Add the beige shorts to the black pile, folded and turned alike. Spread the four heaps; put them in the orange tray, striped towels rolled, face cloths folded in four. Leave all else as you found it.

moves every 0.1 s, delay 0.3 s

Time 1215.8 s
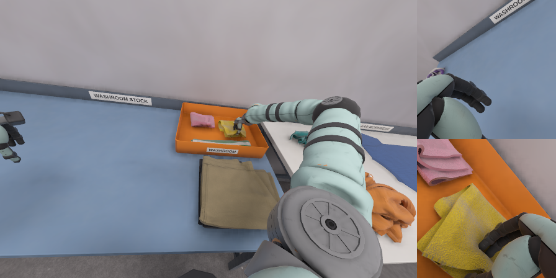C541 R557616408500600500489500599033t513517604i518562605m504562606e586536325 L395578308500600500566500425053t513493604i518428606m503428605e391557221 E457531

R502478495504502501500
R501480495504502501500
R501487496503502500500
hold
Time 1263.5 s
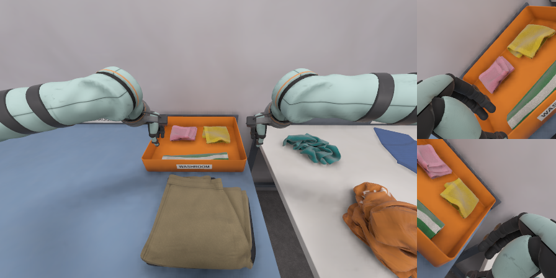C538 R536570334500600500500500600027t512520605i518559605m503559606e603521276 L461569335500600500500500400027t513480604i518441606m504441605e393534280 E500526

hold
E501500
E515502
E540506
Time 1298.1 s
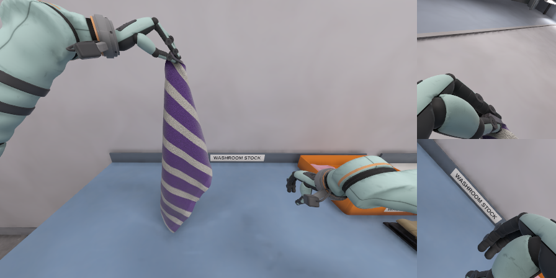C524 R563582328499599517499483599027t512520605i518559605m503559606e623535253 L479492344569557545452582469000t513465605i518459605m503459606e401538284 E500512

L498502499500510500500
L498501499500511500500
L498501500500511500500
L498502500500511500500
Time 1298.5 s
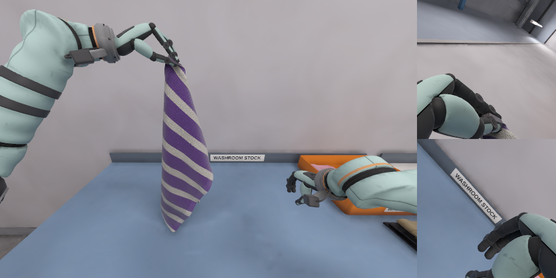C524 R563582328499599517499483599027t512520605i518559605m503559606e623535252 L478493344575557533447582477000t513465605i518458605m503460606e405542287 E500512

L497502499500511500500
L497501499500510500500
L498501500500510500500e519497507
L498501499500511500500
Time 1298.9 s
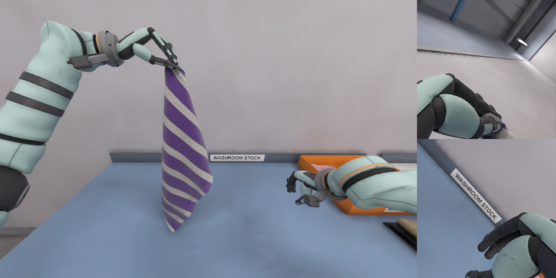C524 R563582328499599517499483599027t512520605i518559605m503559606e623535252 L478495344580557519444582487000t513465605i518458605m503460606e410543290 E500512

L498502499500510500500e521496506
L499501499500506500500
hold
hold
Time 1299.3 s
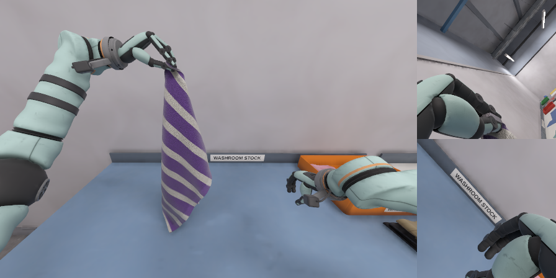C524 R563582328499599517499483599027t512520605i518559605m503559606e623535252 L477496344582557506443582496000t513465605i518458605m503460606e417542293 E500512

hold
hold
hold
L500499498
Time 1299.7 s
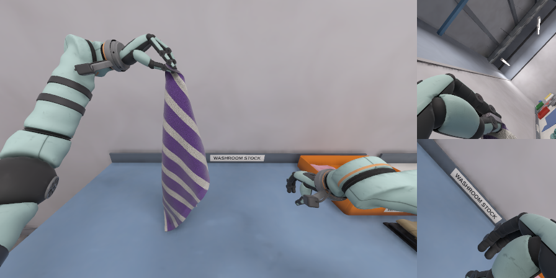C524 R563582328499599517499483599027t512520605i518559605m503559606e623535253 L477496344582557503443582498000t513465605i518458605m503460606e420542294 E500512

hold
hold
hold
hold
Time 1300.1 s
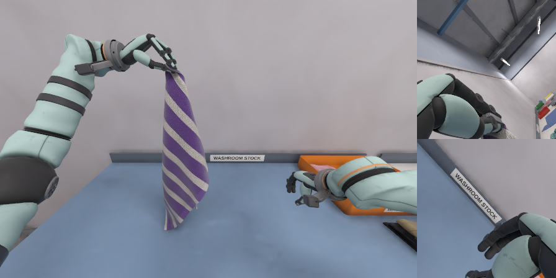C524 R563582328499599517499483599027t512520605i518559605m503559606e623535253 L477496344582557503443582498000t513465605i518458605m503460606e420542294 E500512

hold
hold
hold
hold
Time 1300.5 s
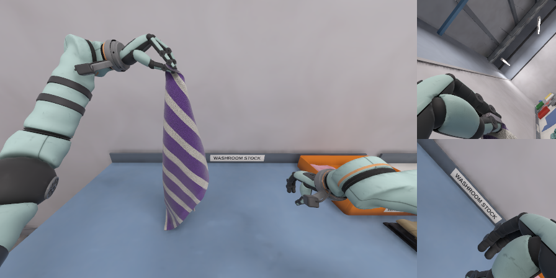C524 R563582328499599517499483599027t512520605i518559605m503559606e623535253 L477496344582557503443582498000t513465605i518458605m503460606e420542294 E500512

hold
hold
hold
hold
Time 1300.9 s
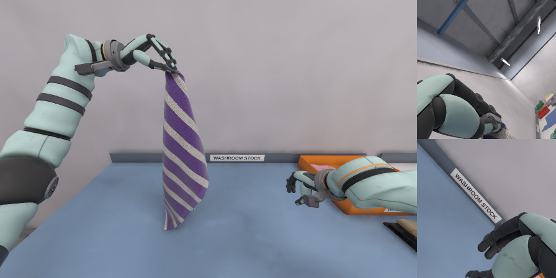C524 R563582328499599517499483599027t512520605i518559605m503559606e623535253 L477496344582557503443582498000t513465605i518458605m503460606e420542294 E500512

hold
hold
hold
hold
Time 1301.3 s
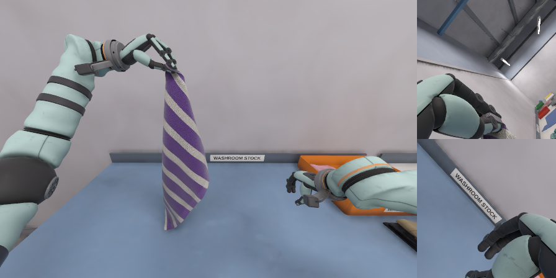C524 R563582328499599517499483599027t512520605i518559605m503559606e623535253 L477496344582557503443582498000t513465605i518458605m503460606e420542294 E500512

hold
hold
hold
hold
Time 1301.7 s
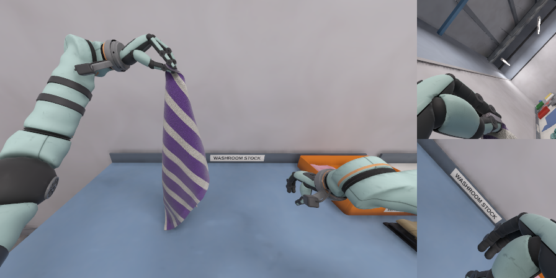C524 R563582328499599517499483599027t512520605i518559605m503559606e623535253 L477496344582557503443582498000t513465605i518458605m503460606e420542294 E500512

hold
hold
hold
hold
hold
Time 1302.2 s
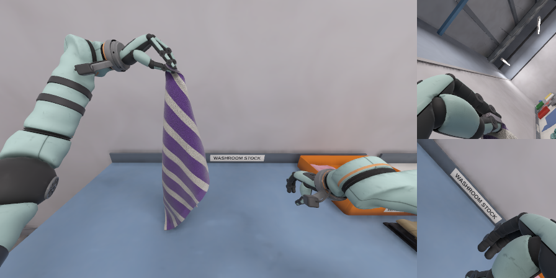C524 R563582328499599517499483599027t512520605i518559605m503559606e623535253 L477496344582557503443582498000t513465605i518458605m503460606e420542294 E500512

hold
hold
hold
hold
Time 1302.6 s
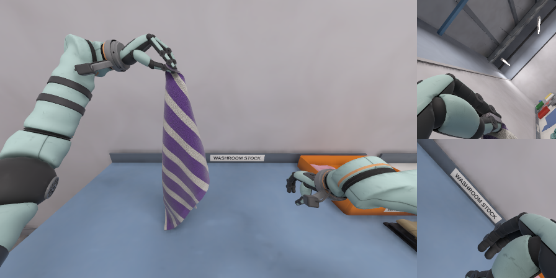C524 R563582328499599517499483599027t512520605i518559605m503559606e623535253 L477496344582557503443582498000t513465605i518458605m503460606e420542294 E500512

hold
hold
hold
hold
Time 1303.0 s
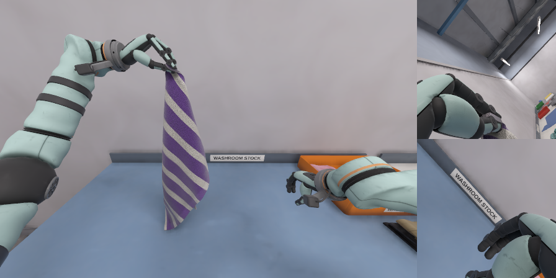C524 R563582328499599517499483599027t512520605i518559605m503559606e623535253 L477496344582557503443582498000t513465605i518458605m503460606e420542294 E500512

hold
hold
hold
R494501499501494496500t500499500i500501500m500501500
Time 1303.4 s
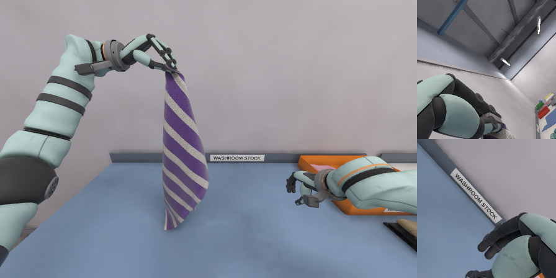C524 R563582328499599517499483599027t512520605i518559605m503559606e623535253 L477496344582557503443582498000t513465605i518458605m503460606e420542294 E500512

R488503500502489493500t500493500i500507500m500507500
R485503501502487492500
R485503500502487492500i500505500
R486504500502487492500
R486504500502487492500
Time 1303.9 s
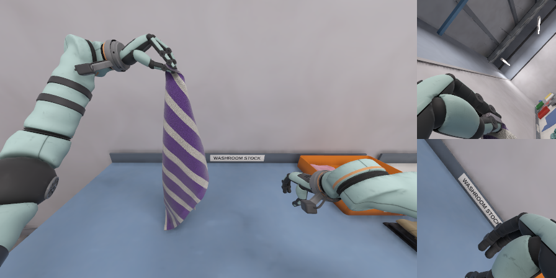C524 R560583328504598519487482598033t512517605i518562605m503562606e623536254 L477496344582557503443582498000t513465605i518458605m503460606e420542294 E500512

R486503500502487492500
R486503500502487492500
R486504500501487492500
R486504499501487492500
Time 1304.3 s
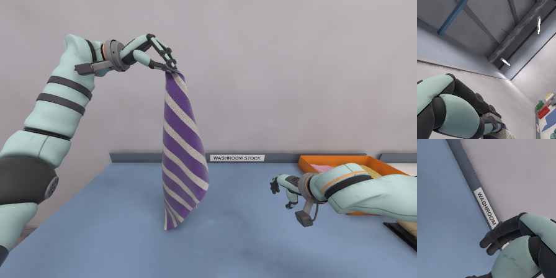C524 R554585329513596523466482592040t512513604i518565605m503566606e621537259 L477496344582557503443582498000t513465605i518458605m503460606e420542294 E500512

R487504499502487492500
R487504500502486492500
R486503500502486492500
R486504500503487492500
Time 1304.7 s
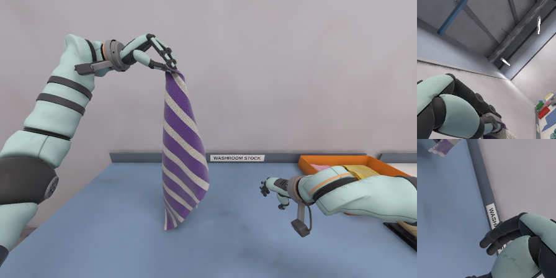C524 R548588330520594529446486583040t512513604i518565605m503566606e618538264 L477497344582557503443582498000t513465605i518458605m503460606e420542294 E500512

R487505500505487494500
R488505500507486495500
R489506499509485496500
R490506499509485496500
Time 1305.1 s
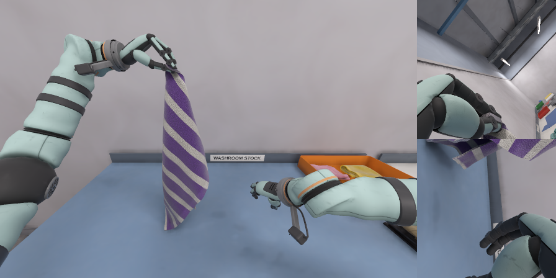C524 R542590331524590537428491569040t512513604i518565605m503566606e615539268 L477496344582557503443582498000t513465605i518458605m503460606e420542294 E500512

R490506500509486496500
R489507501509486496500
R489507501508485496500e500506503
R490506500508485496500
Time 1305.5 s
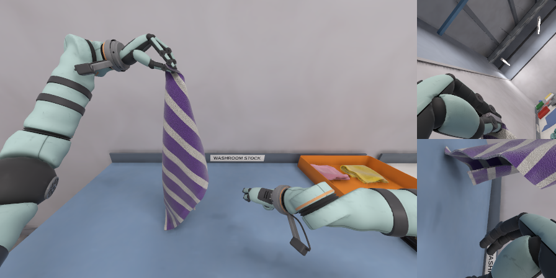C524 R537593331520582553414488550040t512513604i518565605m503566606e615543269 L477496344582557503443582498000t513465605i518458605m503460606e420542294 E500512

R490506500509485496500
R490506500509485496500
R490506501509486496500
R490507501509486496500
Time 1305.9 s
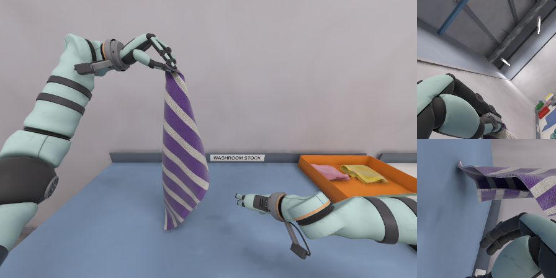C524 R532596332511573567404489527040t512513605i518565605m503566606e616546270 L477496344582557503443582498000t513465605i518458605m503460606e420542294 E500512

R490507501509485496500
R490506501509485496500
R490506501509486496500
R490506501508486497500
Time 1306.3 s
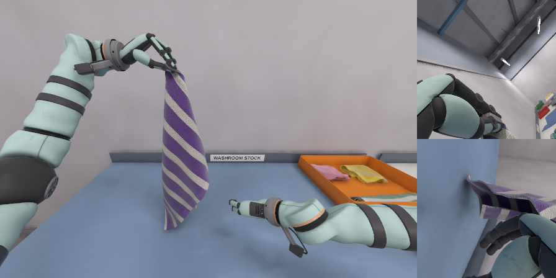C524 R527599334499563578400493504040t512513605i518565605m503566606e615550272 L477496344582557503443582498000t513465605i518458605m503460606e420542294 E500512

R488506501508486499500
R487506501508486502500
R487506502507486504500
R487506502507487504500
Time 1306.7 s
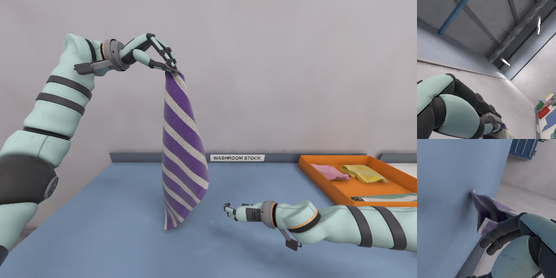C524 R522602335484552584402500481040t512513605i518565605m503566606e614553273 L477496344582557503443582498000t513465605i518458605m503460606e420542294 E500512

R487506502508487503500
R487506502508487503500
R488505502508487504500
R488506502507487504500
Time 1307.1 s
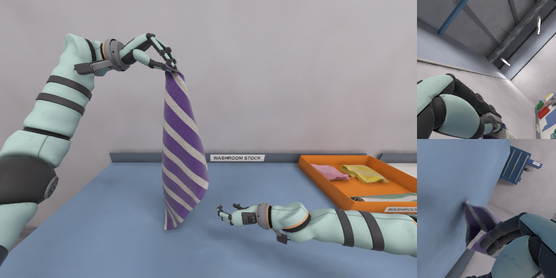C524 R516606336464542583408498461040t512513605i518565605m503566606e613560275 L477496344582557503443582498000t513465605i518458605m503460606e420542294 E500512

R487506502507487504500
R487505502507487503500
R492503501505492502500
hold
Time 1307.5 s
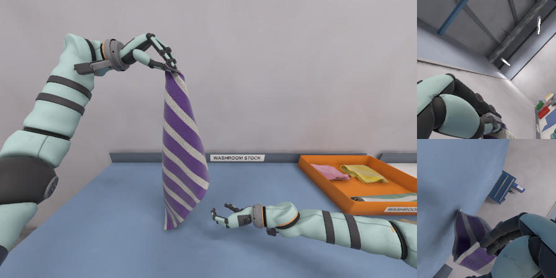C524 R509608337445530578418499443040t512513605i518565605m503566606e610569278 L477496344582557503443582498000t513465605i518458605m503460606e420542294 E500512

hold
hold
hold
hold
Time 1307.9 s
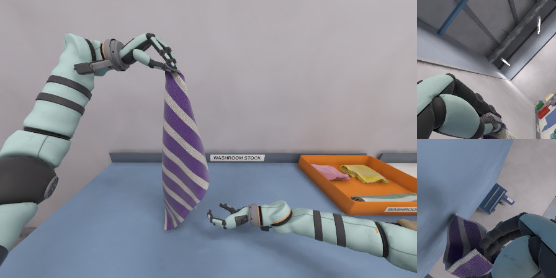C524 R506610338437524574424500435040t512513605i518565605m503566606e607573279 L477496344582557503443582498000t513465605i518458605m503460606e420542294 E500512

hold
R501498499
hold
hold
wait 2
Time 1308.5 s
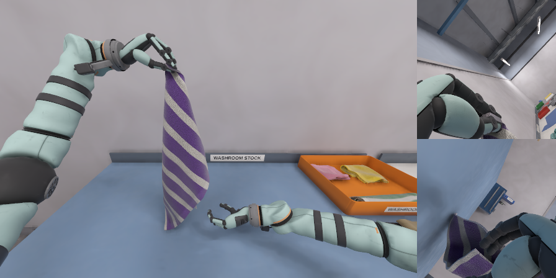C524 R507610338437524574424500435040t512513605i518565605m503566606e607573279 L477496344582557503443582498000t513465605i518458605m503460606e420542294 E500512

hold
hold
hold
hold
hold
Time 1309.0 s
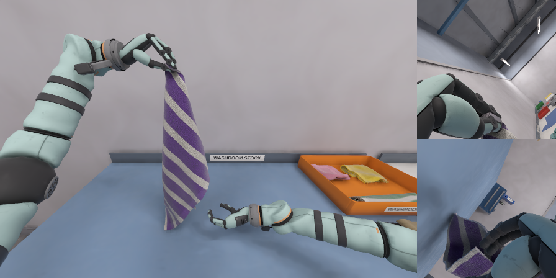C524 R507610338437524574424500435040t512513605i518565605m503566606e607573279 L477496344582557503443582498000t513465605i518458605m503460606e420542294 E500512

hold
R492498500500501500500
R483498502
R480497502501501500500
R480497501501502500500
R480497501501502501500
R481497501
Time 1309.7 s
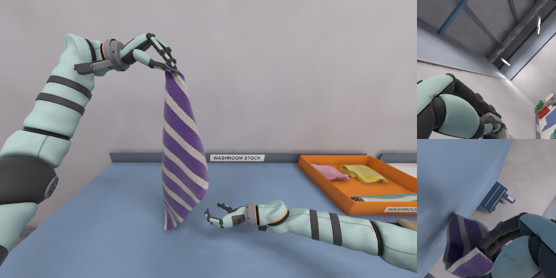C524 R503610339438524574423500436040t512513605i518565605m503566606e604574281 L477496344582557503443582498000t513465605i518458605m503460606e420542294 E500512

R486497501501502500500
R490498501
R491498501500501501500
R491498501500502501500
